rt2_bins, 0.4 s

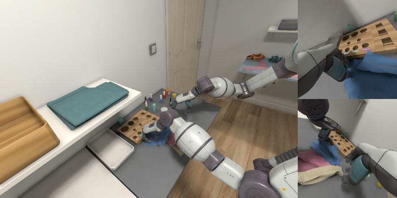R 668 -162 112, 8 0 -100, 100 -2 8, 55, tips 21 21 153, 30 96 155, 6 96 155. L 832 40 21, 1 0 -100, -100 -7 -1, 10, tips 21 -41 153, 30 -73 156, 6 -69 154. Base. Camera 624 604 755, 27 -78 -57, -96 -27 -9

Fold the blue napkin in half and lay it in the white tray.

0 128 128 128 128 128 128 137 128 128 128 128 128 128 128 128 128 128 128 128 128 128 128 254 128 123 128 128 126 128 128 133 128 128 128 128
